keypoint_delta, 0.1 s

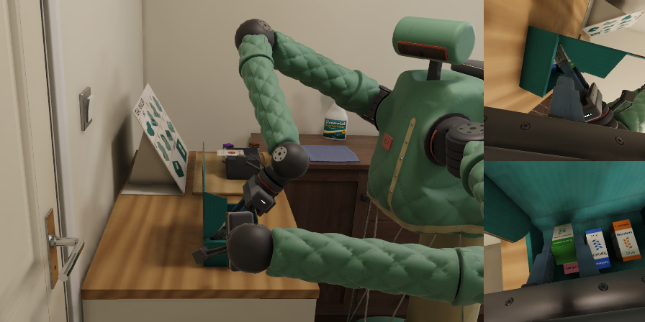R -5 560 1135, -64 77 -4, -6 0 100, 28. L 0 523 999, -17 37 91, -7 -93 36, 0. Camera 647, 1 33 94, 100 -4 0

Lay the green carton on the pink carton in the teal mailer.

R515512501499501504499501495 L502499499499500500499500501
